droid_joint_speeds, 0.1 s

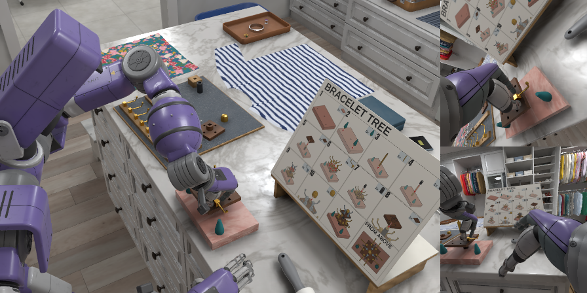R joints 19 65 9 120 -77 34 -172, 474 -220 1041, 20 74 -64, 91 11 41, 96, tips 15 -12 123, 21 106 124, 4 106 125, -13 107 122. L joints 138 7 -115 97 79 -93 102, 507 29 1000, -13 30 -94, -92 -38 1, 10, tips 15 -29 124, 15 -65 126, 7 -44 70, -10 -41 64. Torso joints 428. Base. Camera 388 -826 1904, 11 76 -64, 99 -15 0

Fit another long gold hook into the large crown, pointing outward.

[0.00, 0.00, 0.00, 0.00, 0.00, 0.00, 0.00, 0.00, 0.000, 0.000, 0.000, 0.000, 0.000, 0.000, 0.000, 0.000, 0.000, 0.000, 0.000, 0.000, 0.08, 0.03, 0.07, 0.00, 0.06, -0.06, -0.07, 0.90, 0.000, 0.000, 0.000, 0.000, 0.000, 0.000, 0.000, 0.000, 0.000, 0.000, 0.000, 0.000, 0.000, 0.000, 0.000, 0.00]
